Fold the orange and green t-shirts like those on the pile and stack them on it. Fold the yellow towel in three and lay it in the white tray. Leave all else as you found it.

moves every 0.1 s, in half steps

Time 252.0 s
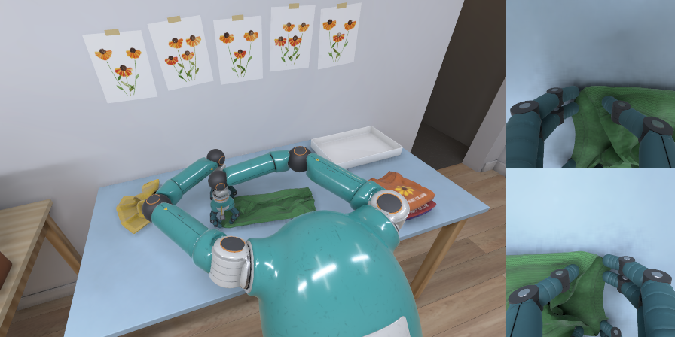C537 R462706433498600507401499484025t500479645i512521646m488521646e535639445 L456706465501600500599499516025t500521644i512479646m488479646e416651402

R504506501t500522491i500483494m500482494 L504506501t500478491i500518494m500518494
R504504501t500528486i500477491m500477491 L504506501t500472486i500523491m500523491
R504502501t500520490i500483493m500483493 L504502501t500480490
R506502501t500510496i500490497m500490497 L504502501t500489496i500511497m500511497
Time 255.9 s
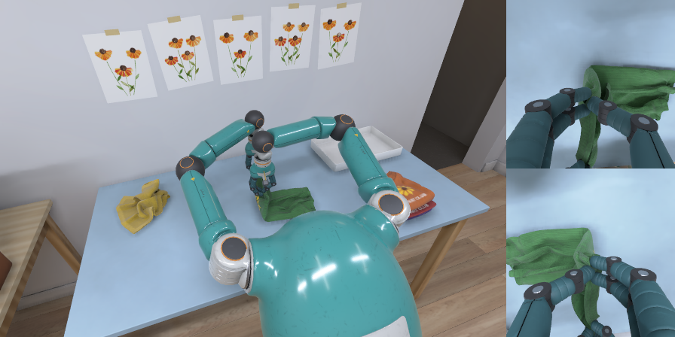C537 R501671439497599510401498484000t500496641i512507644m488507644e573618459 L496670471500600499599500516000t500504641i512493644m488493644e443628421

R530474505 L530474505
R522480505 L521480503
R511492502 L511492502
hold
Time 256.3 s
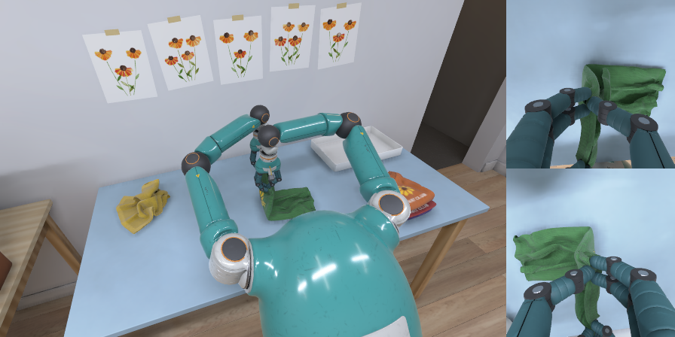C537 R506666440497599510401499484000t500496641i512507644m488507644e577616460 L501666472500600499599500516000t500504641i512493644m488493644e448625423

hold
R500500500
hold
hold
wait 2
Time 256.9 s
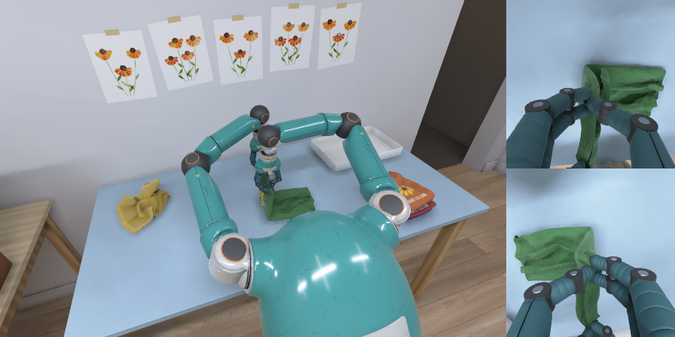C537 R506666440497599510401499484000t500496641i512507644m488507644e577616460 L501666472500600500599500516000t500504641i512493644m488493644e448625423

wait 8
Rt500522486
hold
hold
hold
hold
R508506498 L508506498
R516512496502500502500 L516514496500500502500
R524518497503500503500 L523522495
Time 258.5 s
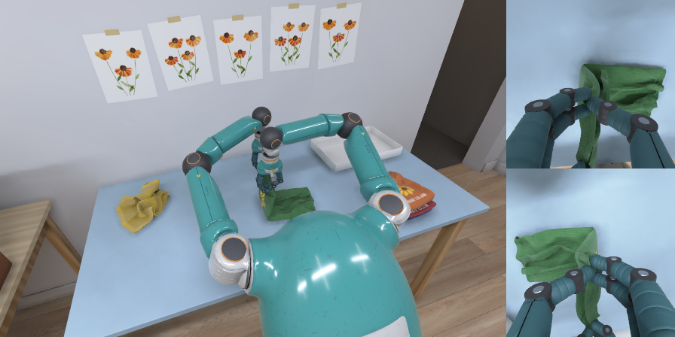C537 R508668439496599511401498484000t500497641i512507644m488507644e579616460 L503668471499600500599501516000t500504641i512493644m488493644e449626423

R530524495501500504500 L532526495499500504500
R534528494501502504500 L534528494499500504500
R536528496501502504500 L534528496499500504500
R534526496501500504500 L534528496499500504500
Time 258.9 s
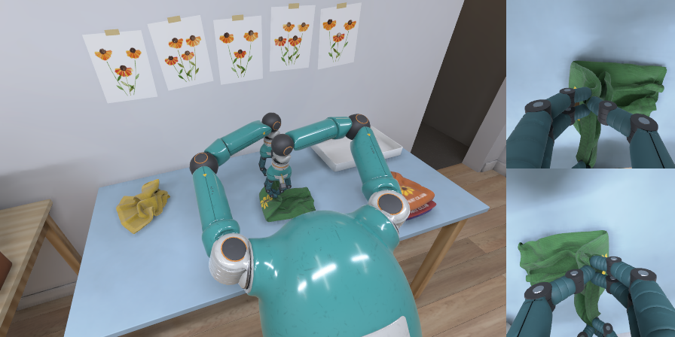C537 R514673439494599512401495485000t500497641i512507644m488507644e586619462 L509673470496600499599504516000t500504641i512493644m488493644e454628425

R534528498499500504500e540510503 L534530496499498506500
R534528496499500504500 L532530497
R534528496499500504500 L534528496501500504500
R533528499499500504500 L534528498499502504500
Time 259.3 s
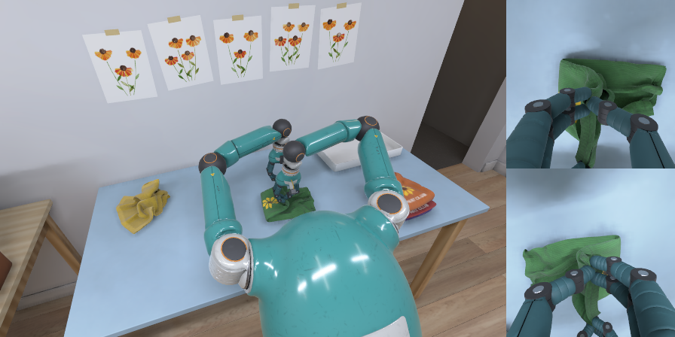C537 R523680438490599511402491484000t500497641i512507644m488507644e595622463 L517680470492600499598508516000t500504641i512493644m488493644e460631428

R533528501499500504500 L535528500499500506500
R534528505499500504500 L533528503499500506500
R534528507499500504500 L534526507499500504500
R533528509499500506500 L533528509499500504500
